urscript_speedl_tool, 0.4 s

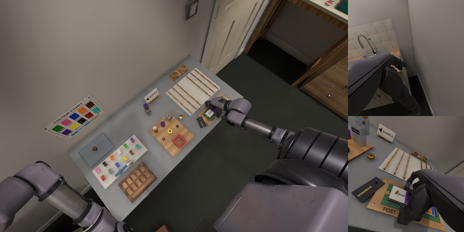R 230 864 367, -9 99 -8, -57 1 82, 27, tips 15 18 108, 24 76 110, 5 44 72, -11 40 64, -27 38 58. L -526 552 -87, -38 91 18, 61 10 79, 96, tips 15 12 123, 26 -105 124, 5 -106 125, -16 -106 122, -40 -102 103. Base. Camera 887, 0 93 36, 100 0 0

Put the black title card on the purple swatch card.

speedl(in_tool([0.033, -0.005, -0.059, -0.12, 0.04, 0.55]), a=5) # right
rq_move(187) # right
set_thumb([0.000, 0.000, 0.000]) # right
set_index([0.000, -0.003, 0.000]) # right
set_middle([0.000, -0.001, 0.003]) # right
set_ring([0.001, 0.001, 0.003]) # right
set_little([0.000, 0.001, 0.002]) # right
speedl(in_tool([0.000, 0.000, 0.000, 0.00, 0.00, 0.00]), a=5) # left
rq_move(0) # left
set_thumb([0.000, 0.000, 0.000]) # left
set_index([0.000, 0.000, 0.000]) # left
set_middle([0.000, 0.000, 0.000]) # left
set_ring([0.000, 0.000, 0.000]) # left
set_little([0.000, 0.000, 0.000]) # left
set_base([0.000, 0.000, 0.000])
